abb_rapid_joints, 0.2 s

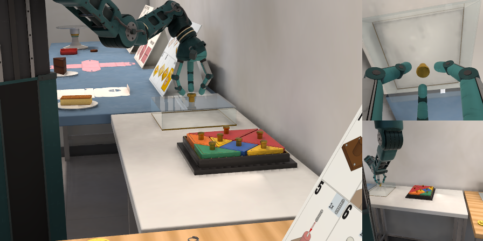R joints -104 48 56 -40 -98 -103, 18 545 97, 0 0 -100, -95 -31 0, 49, tips 0 -32 152, 29 17 152, -29 17 152. Torso joints 727. Base. Camera 1312 -770 439, -70 68 -23, 70 71 -2
MoveAbsJ [-103.8,47.8,56.4,-40.3,-98.0,-102.5], vmax, fine, tool0;
g_MoveTo 49.3;
Set_thumb [0.0,-32.4,152.3];
Set_index [28.8,16.6,152.1];
Set_middle [-28.9,16.7,152.1];
Set_torso [726.5];
Set_base [0.0,0.0,0.0];

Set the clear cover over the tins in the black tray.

MoveAbsJ [-103.8,47.4,54.3,-40.0,-96.0,-101.0], vmax, fine, tool0;
g_MoveTo 40.9;
Set_thumb [0.0,-27.4,152.3];
Set_index [25.1,14.8,152.1];
Set_middle [-25.2,14.9,152.1];
Set_base [-0.2,0.0,0.0];
